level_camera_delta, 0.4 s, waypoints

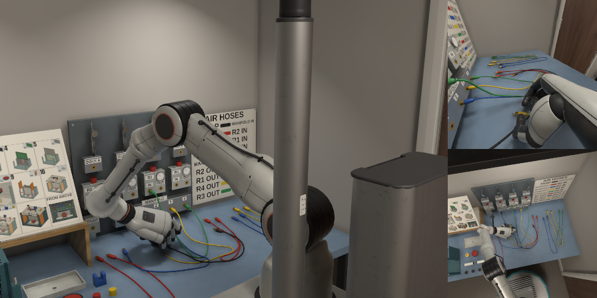R -221 668 1408, 0 82 58, 100 1 -1, 10, tips 24 44 155, 25 90 157, 9 61 105, -14 57 94, -31 55 84. Base. Camera 689, 0 25 97, 100 1 0

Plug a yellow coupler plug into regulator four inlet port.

R504506501500500500499t500500500i499500500m500500500r500501499l500500500 B500500500
